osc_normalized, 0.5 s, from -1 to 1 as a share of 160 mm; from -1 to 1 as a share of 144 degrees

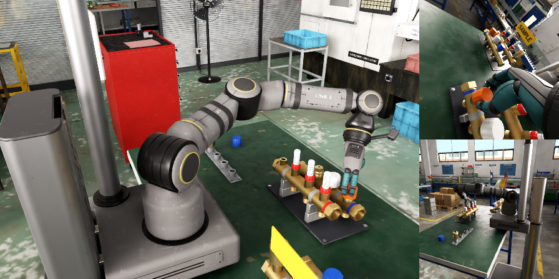R 499 -60 102, 0 0 -100, -81 -58 0, 27, tips 13 16 104, 20 56 105, 5 56 105. Base. Camera -75 -594 620, 32 83 -46, 93 -37 -4

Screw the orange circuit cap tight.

[0.001, 0.002, -0.003, 0.001, -0.003, -0.002, 0.21, -0.006, -0.143, 0.027, 0.011, 0.084, 0.021, 0.004, 0.076, 0.023, 0.000, 0.000, 0.000]
